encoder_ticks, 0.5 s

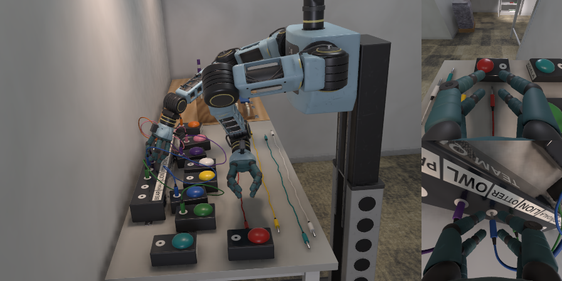R joints 71 35 -93 79 64 -43 -66, 615 -115 113, 45 27 -85, -51 86 1, 19, tips 19 -17 131, 19 17 131, -19 18 131, -19 -18 131. L joints 90 3 -135 107 91 -103 -74, 295 204 128, 0 85 -53, 100 0 0, 21, tips 19 19 131, 19 -19 131, -19 -19 131, -19 19 131. Torso joints 840. Base. Camera 355 1197 705, 3 -92 -38, -100 0 -8
2851,2442,987,2952,2780,1556,1294,19,19,-17,131,19,17,131,-19,18,131,-19,-18,131,3072,2079,507,3268,3088,879,1203,21,19,19,131,19,-19,131,-19,-19,131,-19,19,131,840,0,0,2048

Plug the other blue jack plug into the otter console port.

2864,2437,995,2952,2792,1539,1289,19,19,-17,131,19,17,131,-19,17,131,-19,-17,131,3072,2079,507,3268,3088,879,1203,21,19,20,131,19,-19,131,-19,-20,131,-19,20,130,840,0,0,2048
